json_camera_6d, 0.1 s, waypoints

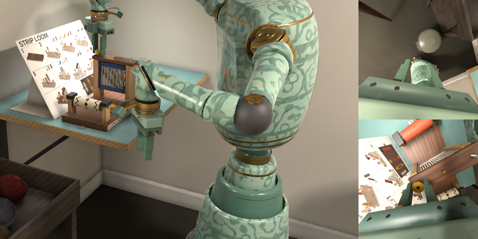R -302 -258 1846, -7 91 40, 79 30 -54, 28. L -93 85 1319, -8 91 41, -40 -40 82, 43. Base. Camera 741, 7 -91 -40
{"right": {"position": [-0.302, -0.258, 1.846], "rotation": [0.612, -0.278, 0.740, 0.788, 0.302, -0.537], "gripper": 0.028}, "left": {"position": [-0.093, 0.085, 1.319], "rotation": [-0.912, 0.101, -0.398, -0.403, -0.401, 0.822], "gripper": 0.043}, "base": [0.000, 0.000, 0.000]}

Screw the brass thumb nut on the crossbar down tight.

{"right": {"position": [-0.303, -0.258, 1.846], "rotation": [0.176, -0.386, 0.905, 0.982, 0.136, -0.133], "gripper": 0.032}, "left": {"position": [-0.094, 0.085, 1.319], "rotation": [-0.918, 0.103, -0.384, -0.391, -0.399, 0.829], "gripper": 0.043}, "base": [0.000, 0.000, 0.000]}
